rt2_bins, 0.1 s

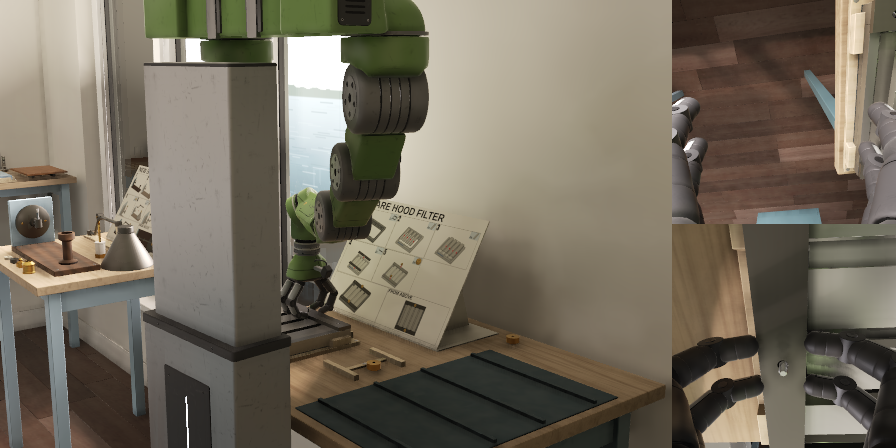R 327 298 30, 1 0 -100, -100 9 -1, 31, tips 17 -25 129, 18 22 130, -18 22 130, -18 -24 130. L 270 552 148, 0 0 -100, -23 -97 0, 126, tips 18 74 147, 18 -74 147, -18 -74 147, -18 74 147. Base. Camera -861 -1152 626, 65 74 -20, 75 -66 0

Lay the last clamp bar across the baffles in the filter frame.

0 128 128 129 128 128 128 187 128 127 128 128 129 128 128 129 128 128 127 128 128 128 128 128 128 128 0 128 128 128 128 128 128 128 128 128 128 128 128 128 128 128
